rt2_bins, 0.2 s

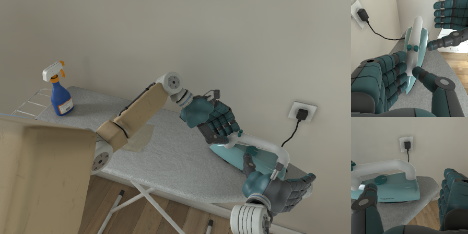R 560 -372 981, 90 -24 -37, -28 -96 -5, 156, tips 0 -97 180, 43 93 184, 14 93 184, -14 93 184, -43 93 184. L 662 -186 987, 3 -77 -64, -100 -4 1, 12, tips 0 20 180, 43 -17 183, 14 -17 183, -14 -17 183, -43 -17 183. Camera -21 -228 1702, 69 22 -69, 33 -94 2

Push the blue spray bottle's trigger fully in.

0 128 128 128 128 128 128 0 128 128 128 128 128 128 128 128 128 128 128 128 128 128 128 128 128 128 128 128 128 228 128 132 129 128 125 128 128 125 128 128 125 128 128 125 128
